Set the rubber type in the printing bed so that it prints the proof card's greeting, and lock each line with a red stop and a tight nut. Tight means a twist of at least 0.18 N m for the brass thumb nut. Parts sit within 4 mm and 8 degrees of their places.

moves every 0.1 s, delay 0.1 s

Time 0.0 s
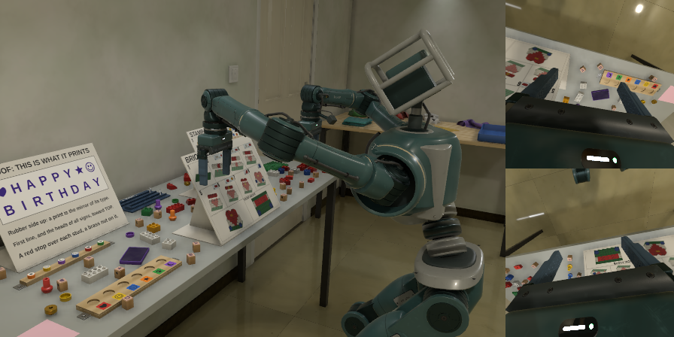C516 R550605655501600501453501412110e608562702 L476600573500600500453500411110e515557509

hold
R500498500 L500498500
R500492500e500492500 L500492500e500492500
R500483500e500483500 L500483500e500483500
R500477500e500478500 L500477500e500478500
R500473500e500477499 L500473500e500477501
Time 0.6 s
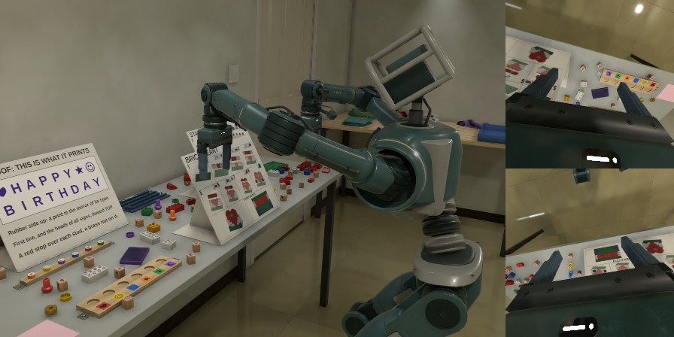C516 R550598655500600501453501412110e608555702 L476593573500600500453500411110e515551509

R500476500e500478499 L500476500e500478501
R500479500e500479500 L500479500e500479500
R500480500e500479500 L500481500e500479500
R500479500e500479500 L500479500e500479500
R500480500e500480500 L500480500e500480500
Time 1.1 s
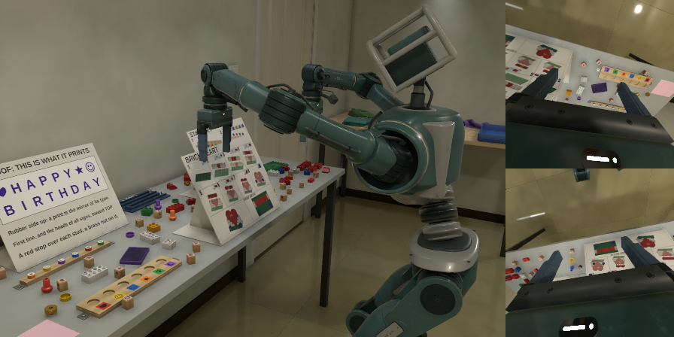C516 R550585655501600500453501412110e608544701 L476579573500600500453500412110e515540509

R500483500e500481500 L500482500e500481500
R500488500e500484501 L500488500e499483499
hold
hold
hold
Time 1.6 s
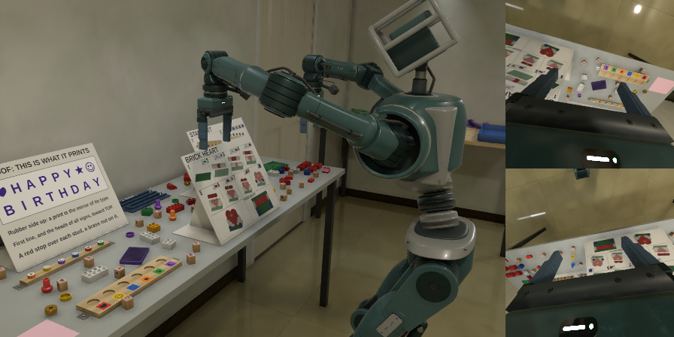C516 R550581655501600501453501412110e608537702 L476576573500600500453500412110e515533509

hold
hold
hold
Le497506500
Le495512499
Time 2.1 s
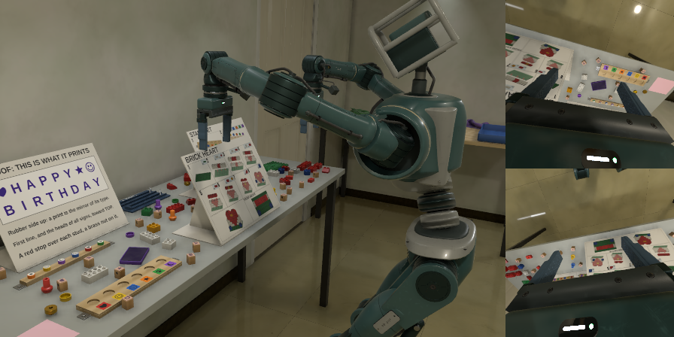C516 R550581655500600501453501412110e608537702 L476575573500600500453500412110e515534509

hold
hold
hold
L500505500500501500460
L500510500499501500460
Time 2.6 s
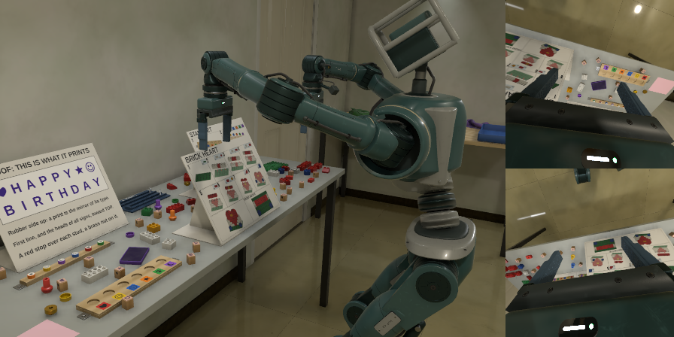C516 R550581655500600501453501412110e608537702 L476576573500600501453500412107e514537509

L500508500499500500460
L500503500500500500460
L500500500500500500460
L500500500500500500460
L500500500500500500462
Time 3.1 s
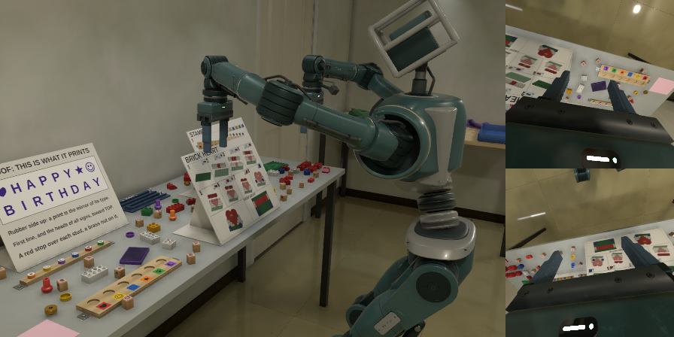C516 R550581655501600501453501412110e608537702 L476578573500600500453499412058e513537509

hold
hold
hold
hold
hold
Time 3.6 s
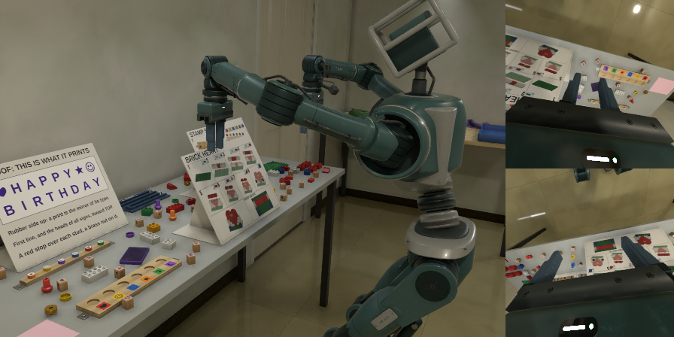C516 R550581655501600501453501412110e608537702 L476578572500600500453500412033e513537509

B505498494
B513495484
B522492472
B531489461
B539485451
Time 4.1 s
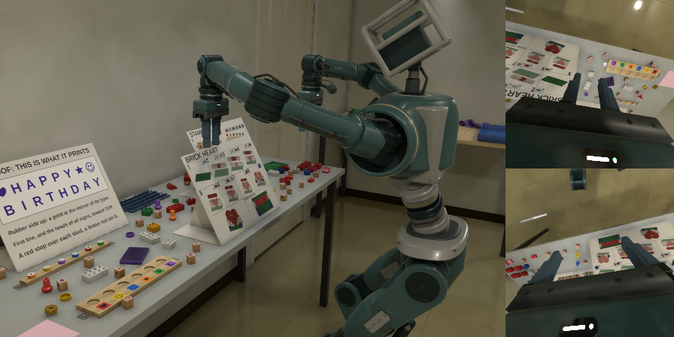C516 R551581667500600501447501415110e612537709 L470578590500600500446500416033e502537524

B546482442
B551480434
B555478429
B558476425
B560475423
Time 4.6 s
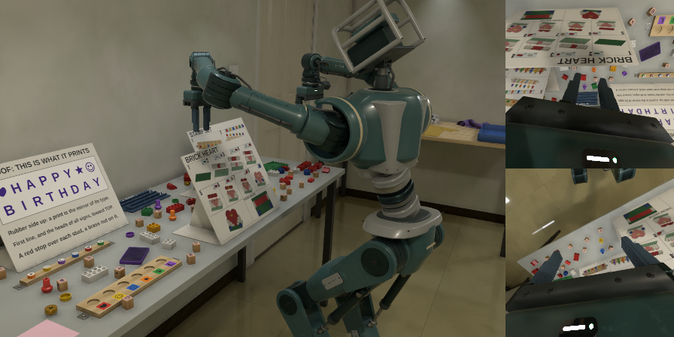C516 R557581706501600500427501431110e627537731 L459578652500600500427500432033e475537579

B561474422
B560475423
B557476425
B553478430
B548480438
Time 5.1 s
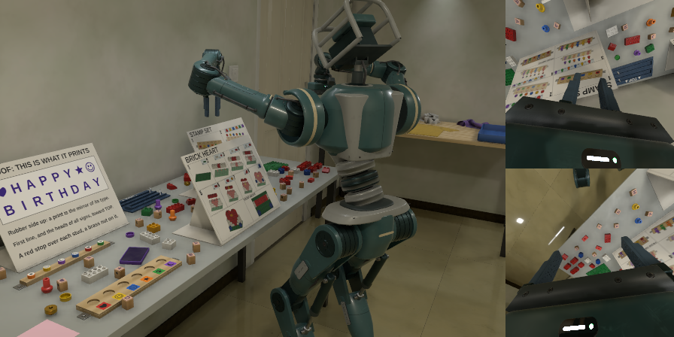C516 R576581747501600500411501455110e650537751 L467578723500600500411499455033e461537648

B543483445
B536486454
B528490464
B519493475
B510497487
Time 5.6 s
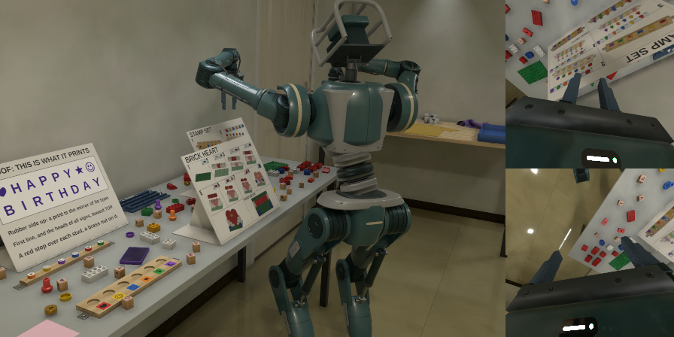C516 R592581767501600500405500470110e665537759 L480578760499600500405499470033e463537688

hold
hold
hold
hold
hold
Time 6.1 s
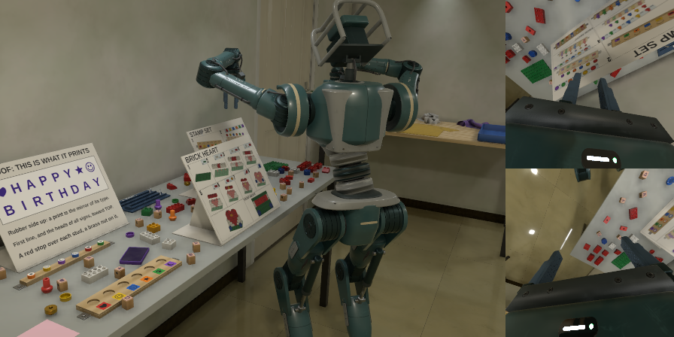C516 R592581767501600500405501470110e666537759 L481578761500600500404500471033e463537689

hold
hold
L512510505500490500500
L524521511500479500500
L533530516500470500500
L538534518500465500500
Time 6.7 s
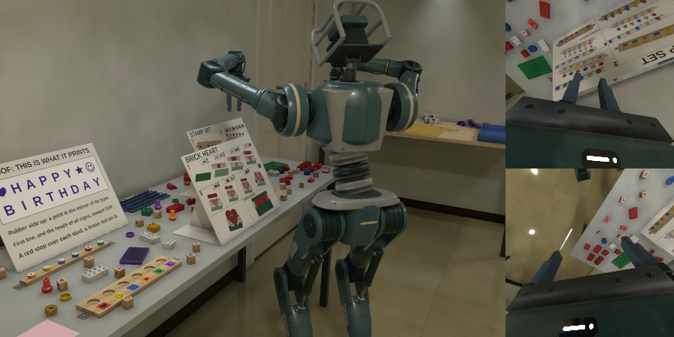C516 R592581767501600500405501470110e666537759 L488584764500600500413500451033e465538694

L540536518500463500500e514503525
L541536518501463500500e516503526
L541537518501463500500e518505527
L540538518501463500500
L539538518501462500500
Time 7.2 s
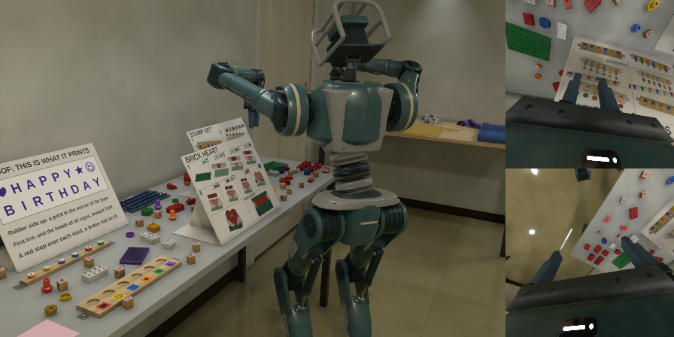C516 R592581767501600500405501470110e666537759 L512606774500600500470500405033e475541709

L538538518501462500500
L538538518501463500500
L538539518501463500500
L538540517501462500500e534518528
L538540517501463500500e537519526
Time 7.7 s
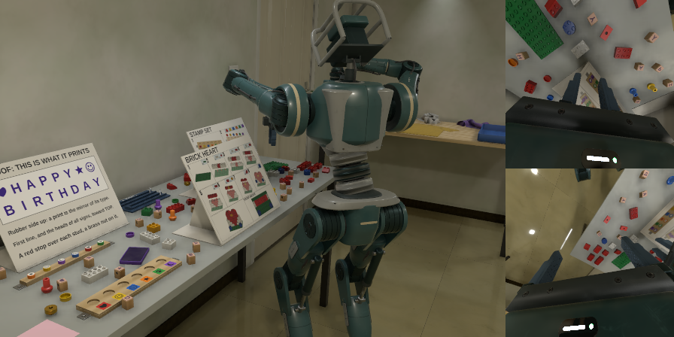C516 R592581767501600500405501470110e666537759 L531625782500600500532500405033e491550725

L537540517501463500500e539523524
L535539517501464500500e538525519
L529531514501470500500
L521522510501479500500
L510511505501489500500
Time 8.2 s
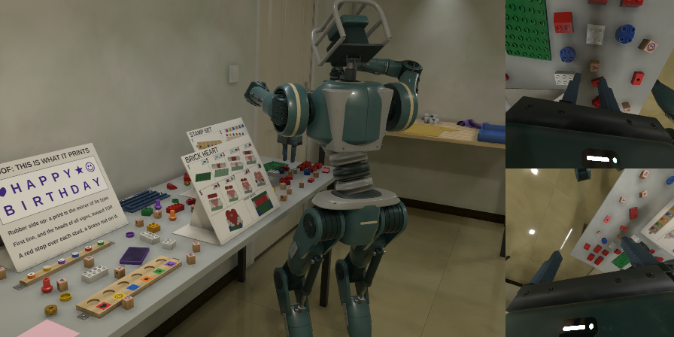C516 R592581767501600500405501470110e666537759 L551646790500600500583500444033e510562733

L503503502
hold
L500500500500500500500
L500502499
L499514498500499500500
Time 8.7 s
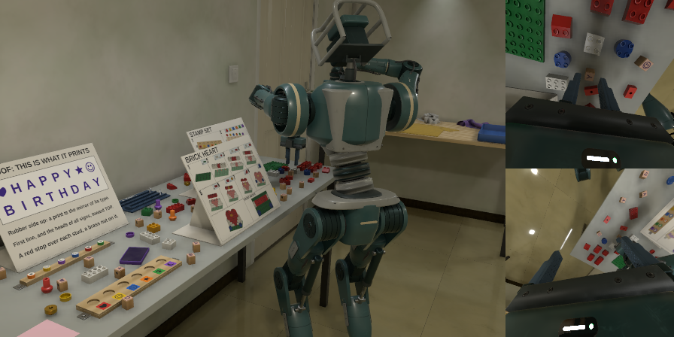C516 R592581767501600500405501470110e666537759 L552647790500600500585500447033e511563734

L498525496
L499526496
L500519499
L500510500
hold
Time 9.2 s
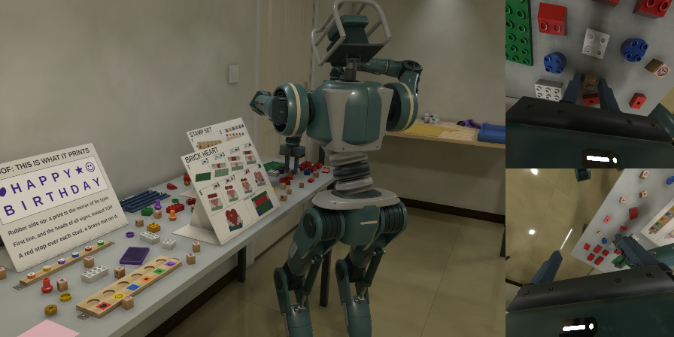C516 R592581767501600500405501470110e666537759 L551657789500600500585500448033e512569734

hold
L500499500500499500478
hold
hold
hold
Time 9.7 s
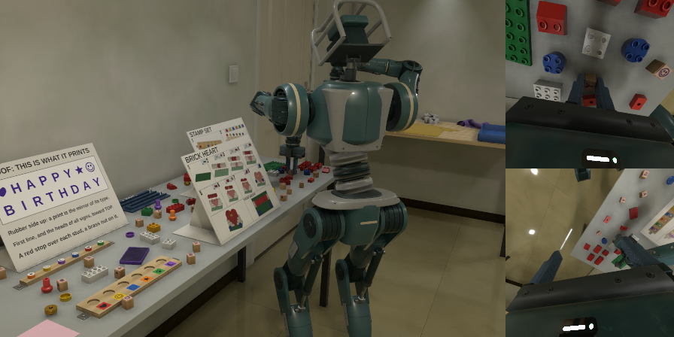C516 R592581767501600500405501470110e666537759 L551657789500600500586500449020e512569734

hold
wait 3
L499485500
L497470496499501499500
L488464484498501498500
L478468471497500498500
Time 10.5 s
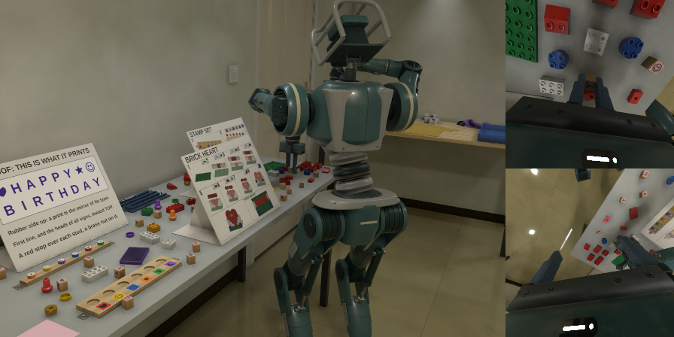C516 R592581767501600500405501470110e666537759 L550649787501600500585499448019e506561732

L469475463497500498500
L465482460e456475474
L464486459498500500500e460476471
L464487458498499500500
L463487457
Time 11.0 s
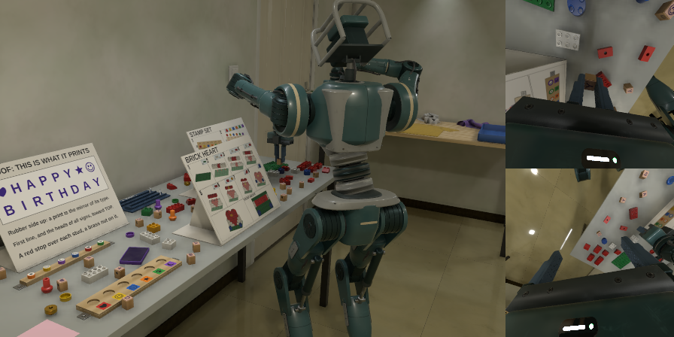C516 R592581767501600500405501470110e666538759 L530637766502600497585496448019e483548718

L463488457498500500500
L464489457e464494457
L464489457e465501453
L463489457e466509448
L463490457498500501500e469512444
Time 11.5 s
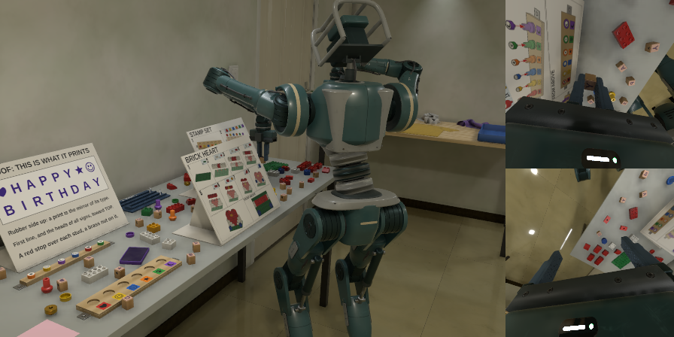C516 R592581767501600500405501470110e666537759 L512631746503600495585495448019e462546694

L464490457e475512442
L464491457e480517439
L463492456e486519436
L463493456499501501500e492521435
L464495455
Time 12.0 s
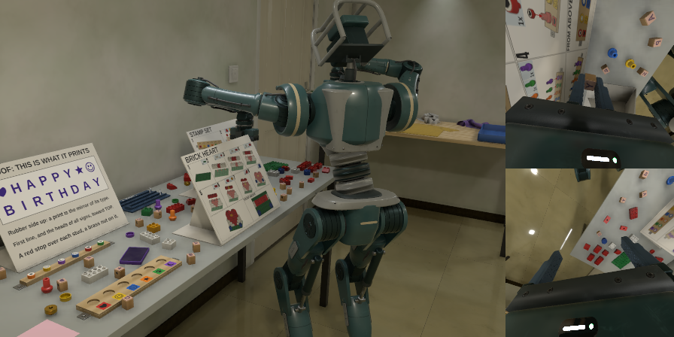C516 R592581767501600500405501470110e666537759 L491625723502600495585496448019e451555660

L465498455499502502500
L464500455
L464501455499502502500
L464502454
L464504454499501502500
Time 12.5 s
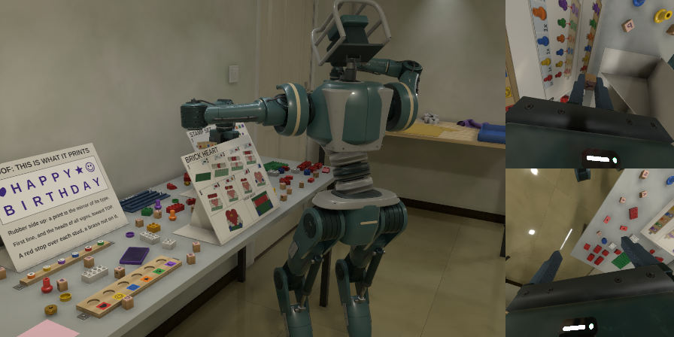C516 R592581767501600500405501470110e666537759 L472624700499600495583498445019e458571626

L461508458
L459513462500498501500e525514468
L457516464500496500500e522512475
L456517465500496501500e518508481
L454516470500496501500e510504490
